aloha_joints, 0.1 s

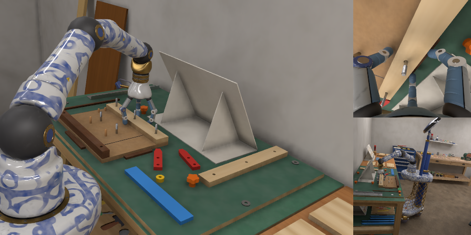R joints -43 58 -19 59 19 67 26, 555 342 45, -3 0 -100, 100 -2 -3, 79, tips 0 -53 147, 39 23 146, -38 24 146. Torso joints 531. Base. Camera -125 -702 593, 59 71 -39, 79 -61 8
[-0.758, 1.015, -0.334, 1.031, 0.325, 1.171, 0.460, 0.56, 0.000, -0.053, 0.147, 0.039, 0.023, 0.146, -0.038, 0.024, 0.146, 0.531, 0.000, 0.000, 0.000]

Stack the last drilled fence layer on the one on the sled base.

[-0.758, 1.015, -0.335, 1.031, 0.325, 1.171, 0.460, 0.57, 0.000, -0.049, 0.147, 0.041, 0.024, 0.147, -0.041, 0.025, 0.147, 0.531, 0.000, 0.000, 0.000]
